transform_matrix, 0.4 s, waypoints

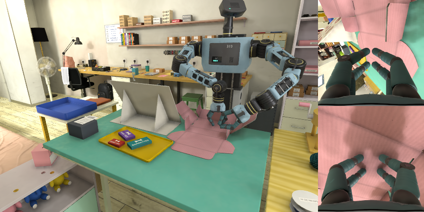R 400 54 15, 0 -2 -100, -34 94 -1, 31, tips 19 -23 129, 19 24 128, -19 22 128, -19 -19 129. L 577 126 95, 11 -77 -63, 13 64 -76, 3, tips 19 10 131, 19 -10 131, -19 -10 131, -19 10 131. Base. Camera 1484 314 493, -81 -49 -32, -51 86 -3
right matrix: -0.939 -0.343 -0.003 0.400 -0.343 0.939 -0.016 0.054 0.008 -0.014 -1.000 0.015; gripper: 0.031; thumb: 0.019 -0.023 0.129; index: 0.019 0.024 0.128; middle: -0.019 0.022 0.128; ring: -0.019 -0.019 0.129
left matrix: -0.985 0.132 0.111 0.577 -0.001 0.638 -0.770 0.126 -0.172 -0.758 -0.629 0.095; gripper: 0.003; thumb: 0.019 0.010 0.131; index: 0.019 -0.010 0.131; middle: -0.019 -0.010 0.131; ring: -0.019 0.010 0.131
base: 0.000 0.000 0.000

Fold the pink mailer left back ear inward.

right matrix: -0.940 -0.340 0.001 0.401 -0.340 0.940 -0.040 0.049 0.013 -0.037 -0.999 0.004; gripper: 0.050; thumb: 0.019 -0.034 0.131; index: 0.019 0.033 0.131; middle: -0.019 0.032 0.131; ring: -0.019 -0.032 0.131
left matrix: -0.985 0.137 0.106 0.572 0.006 0.638 -0.770 0.123 -0.173 -0.757 -0.630 0.084; middle: -0.019 -0.009 0.131
